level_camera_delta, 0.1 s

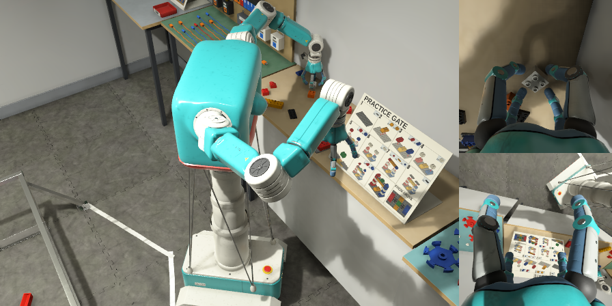R 240 966 1042, -1 100 0, 2 0 100, 126, tips 0 -73 123, 72 0 123, 0 72 123, -72 0 123. L 335 1354 1978, 0 100 -1, 27 1 96, 48, tips 0 30 123, 30 0 124, 0 -31 123, -32 0 123. Base. Camera 1375, -3 67 74, 100 5 0

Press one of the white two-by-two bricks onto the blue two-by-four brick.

R500500500t500500500i500500500r500500500 L500502499500500500492t500498500i499500500m500503500r503500500 B500500500
